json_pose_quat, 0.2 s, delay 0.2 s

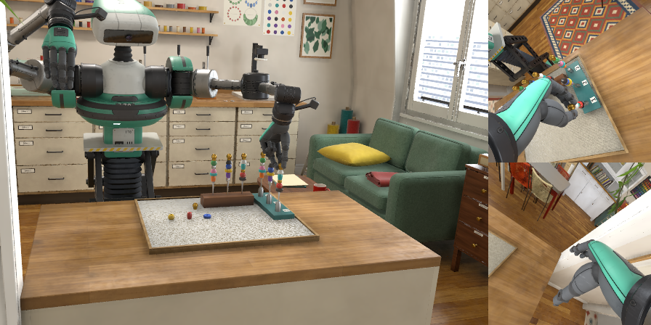R 576 -175 424, 0 0 -100, 100 0 0, 96, tips 15 -12 123, 21 106 124, 4 106 125, -13 107 122, -28 104 102. L 542 432 180, 34 5 -94, 93 14 34, 9, tips 16 -35 125, 24 -58 126, 6 -59 126, -10 -43 56, -22 -42 51. Base. Camera 1923 -144 563, -92 30 -25, 30 95 5
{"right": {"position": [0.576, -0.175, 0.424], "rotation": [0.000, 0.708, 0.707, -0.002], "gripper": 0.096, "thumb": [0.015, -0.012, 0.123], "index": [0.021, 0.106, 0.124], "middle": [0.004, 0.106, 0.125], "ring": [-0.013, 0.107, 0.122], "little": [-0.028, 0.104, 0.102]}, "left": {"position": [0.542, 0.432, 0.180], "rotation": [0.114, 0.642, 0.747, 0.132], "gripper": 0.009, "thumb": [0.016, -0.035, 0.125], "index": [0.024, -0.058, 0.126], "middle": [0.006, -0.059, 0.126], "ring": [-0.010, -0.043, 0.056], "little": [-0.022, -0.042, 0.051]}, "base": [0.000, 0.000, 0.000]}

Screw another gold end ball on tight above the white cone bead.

{"right": {"position": [0.575, -0.176, 0.424], "rotation": [-0.001, 0.708, 0.707, -0.002]}, "left": {"position": [0.541, 0.432, 0.181], "rotation": [0.108, 0.635, 0.754, 0.132], "gripper": 0.015, "thumb": [0.016, -0.031, 0.124], "index": [0.024, -0.061, 0.125], "middle": [0.006, -0.062, 0.125], "ring": [-0.011, -0.042, 0.056]}}
